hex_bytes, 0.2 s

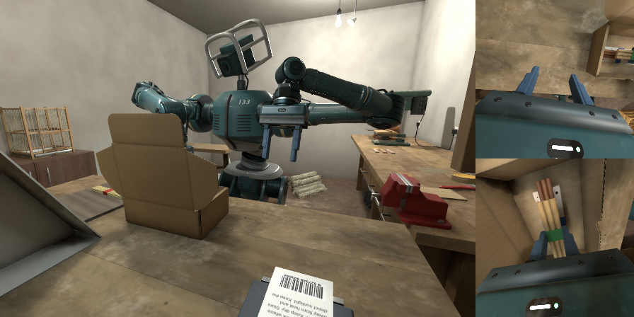R -166 222 564, 0 100 1, 39 -1 92, 29. L 101 115 527, -15 95 -27, -87 1 49, 59. Base. Camera 298, 0 23 97, 100 1 0

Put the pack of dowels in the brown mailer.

7F97F5929800800800CD3800800800800800800758800800800
